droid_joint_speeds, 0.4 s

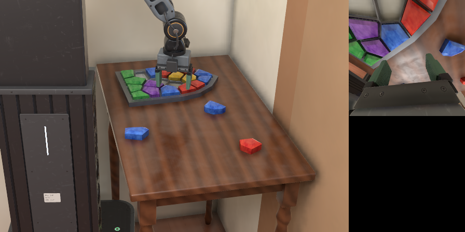R joints 89 19 127 0 33 -77, 66 -355 858, 0 -1 -100, -21 -98 1, 82. Torso joints 460. Base. Camera -1548 -253 1680, 86 -6 -50, -5 -100 3

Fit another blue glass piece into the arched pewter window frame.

[0.80, -0.26, 0.43, 0.03, -0.17, -1.09, 0.13, 0.000, 0.000, 0.000, 0.000]
